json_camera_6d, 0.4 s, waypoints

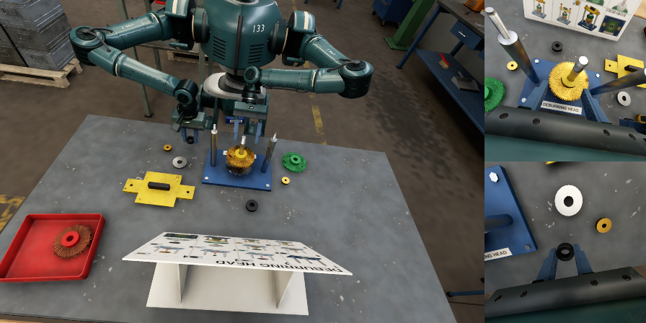R -196 -86 882, -12 62 78, -99 -13 -5, 31. L 13 -78 810, -13 97 18, -99 -13 -6, 63. Base. Camera 713, 12 -62 -78
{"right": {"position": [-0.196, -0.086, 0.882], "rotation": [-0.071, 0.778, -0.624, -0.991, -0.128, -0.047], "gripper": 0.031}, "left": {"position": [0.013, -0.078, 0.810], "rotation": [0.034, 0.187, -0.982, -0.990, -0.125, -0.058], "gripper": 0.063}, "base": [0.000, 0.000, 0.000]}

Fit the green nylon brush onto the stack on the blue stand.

{"right": {"position": [-0.104, -0.166, 0.798], "rotation": [-0.069, 0.778, -0.624, -0.991, -0.128, -0.049], "gripper": 0.019}, "left": {"position": [0.111, -0.094, 0.828], "rotation": [-0.033, 0.599, -0.800, -0.991, -0.122, -0.051], "gripper": 0.063}, "base": [0.000, 0.000, 0.000]}
